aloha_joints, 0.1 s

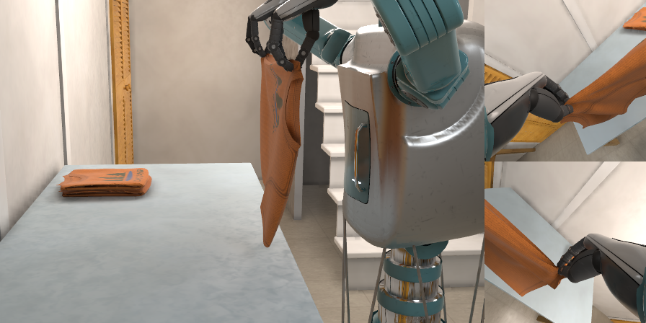R joints 130 56 -59 140 108 -109 87, 314 -203 1177, 0 0 -100, 100 0 0, 0, tips 14 44 123, 22 54 125, 2 54 124. L joints 134 62 -64 141 109 -106 82, 313 223 1178, 0 0 -100, -100 -1 0, 0, tips 16 -43 122, 20 -59 124, 5 -57 124. Torso joints 261. Base. Camera 490 1287 1247, -8 -97 -22, -100 8 1
[2.346, 1.083, -1.110, 2.456, 1.901, -1.856, 1.423, 0.00, 0.016, -0.043, 0.122, 0.020, -0.059, 0.124, 0.005, -0.057, 0.124, 2.266, 0.974, -1.028, 2.452, 1.886, -1.904, 1.511, 0.00, 0.014, 0.044, 0.123, 0.022, 0.054, 0.125, 0.002, 0.054, 0.124, 0.261, 0.000, 0.000, 0.000]

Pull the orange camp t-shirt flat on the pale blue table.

[2.347, 1.083, -1.110, 2.456, 1.902, -1.856, 1.423, 0.00, 0.021, -0.077, 0.101, 0.020, -0.034, 0.112, 0.005, -0.046, 0.119, 2.266, 0.974, -1.027, 2.452, 1.887, -1.904, 1.510, 0.00, 0.021, 0.079, 0.101, 0.019, 0.029, 0.111, 0.004, 0.043, 0.118, 0.261, 0.000, 0.000, 0.000]
